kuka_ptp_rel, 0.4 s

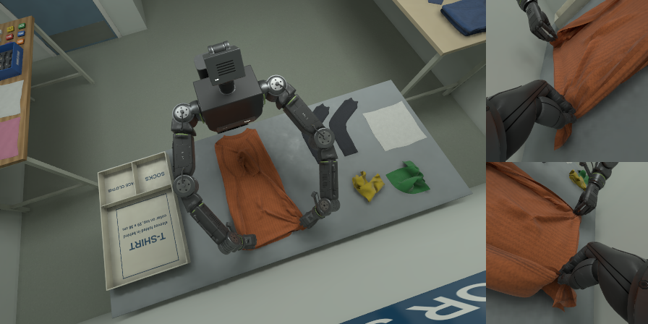R joints 78 21 -91 46 112 -62 -61, 635 -116 58, -3 -13 -99, 21 97 -13, 0, tips 13 32 105, 18 42 106, 4 44 105, -11 38 102, -24 40 92. L joints 73 29 -92 47 123 -54 -71, 631 180 14, 0 0 -100, -31 95 0, 0, tips 13 -31 105, 18 -42 105, 4 -42 105, -10 -39 103, -23 -40 92. Torso joints 708. Base. Camera 672 -73 1187, -35 4 -93, 30 95 -7

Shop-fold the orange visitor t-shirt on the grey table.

R: PTP_REL {A1 -0.71, A2 -5.38, A3 -0.93, A4 -5.09, A5 -1.97, A6 -0.12, A7 1.13}
